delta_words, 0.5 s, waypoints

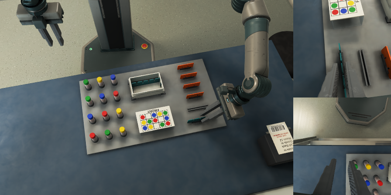R -336 737 569, 0 100 0, 100 0 6, 28. L 230 945 352, -49 87 -10, -21 0 98, 17. Base. Camera 1791, 0 91 42, 100 0 0

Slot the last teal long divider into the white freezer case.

R right 0 L up 1 close 17 B500500500
